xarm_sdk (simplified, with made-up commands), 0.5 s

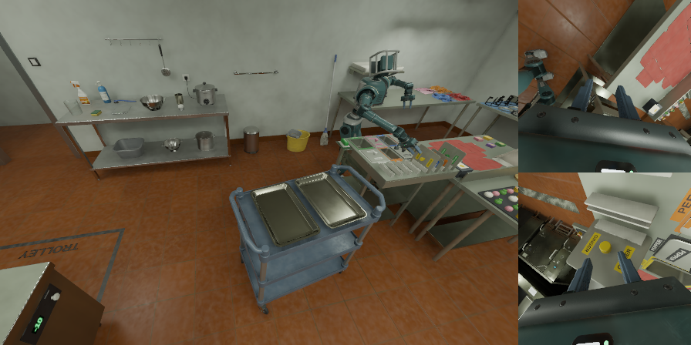R 575 -540 1045, 79 18 -58, -59 49 -64, 47. L 367 297 1074, 36 -7 -93, 91 -18 37, 42. Base. Camera 424 -2271 1882, -46 61 -64, 78 62 3
right.set_servo_cartesian([574.6, -540.0, 1044.9, -132.3, 29.9, -101.4])
right.set_gripper_position(361)
left.set_servo_cartesian([366.6, 296.6, 1073.8, 158.2, 0.2, 79.0])
left.set_gripper_position(325)
base.move(0.0, 0.0, 0.0)

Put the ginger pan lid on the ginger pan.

right.set_servo_cartesian([608.4, -532.5, 1017.0, -132.4, 29.9, -100.9])
right.set_gripper_position(347)
left.set_servo_cartesian([366.6, 296.5, 1073.6, 158.2, 0.2, 79.0])
base.move(0.1, 0.0, 0.0)
